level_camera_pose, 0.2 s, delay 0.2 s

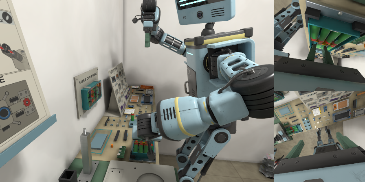R 63 12 921, 0 100 0, 14 0 99, 110. L 56 410 579, 6 72 69, -100 1 8, 23. Base. Camera 458, 1 31 95, 100 -3 0
R516503480500600500514500599110 L514602395506572569400501508023 B500500500

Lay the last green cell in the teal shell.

L513600399506577563400501509025
